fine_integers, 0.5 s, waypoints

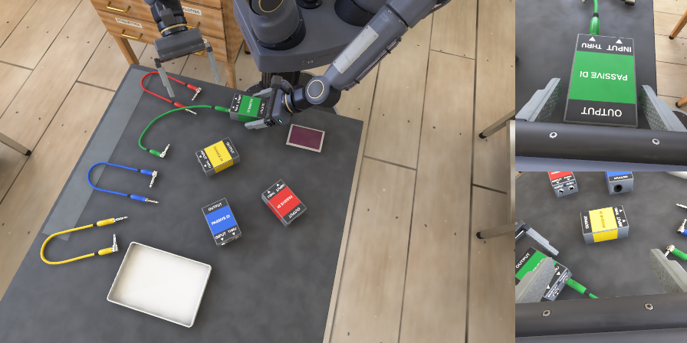R 233 -447 144, 80 3 -61, 4 -100 0, 110. L 281 -305 21, -42 -65 -63, -84 54 0, 90. Camera 726 -466 766, -33 13 -93, 35 94 1
23266,-44709,14393,-27984,-492,-13873,11000,28146,-30534,2130,11101,-20285,5282,9000

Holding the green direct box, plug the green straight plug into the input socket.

23250,-44677,14311,-27983,-484,-13855,6177,28189,-30552,2183,11095,-20302,5301,4462
